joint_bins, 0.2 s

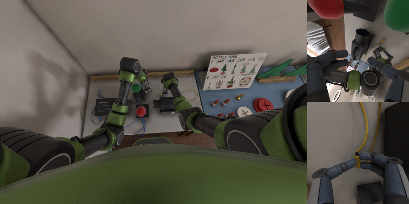R joints -9 16 58 -10 -48 -154, 556 -144 30, -21 8 -98, -96 18 22, 4, tips 0 -10 127, 12 11 130, -12 11 130. L joints -20 10 104 9 -92 -143, 466 -11 269, -37 -39 -84, 91 4 -42, 40, tips 0 29 129, 12 -28 130, -12 -28 131. Torso joints 784. Base. Camera 91 -5 984, 37 -3 -93, -9 -100 0

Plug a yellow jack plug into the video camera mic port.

144 127 130 136 114 132 0 128 128 128 128 128 128 128 128 128 118 125 131 119 136 132 84 128 128 128 128 128 128 128 127 128 128 128 128 128
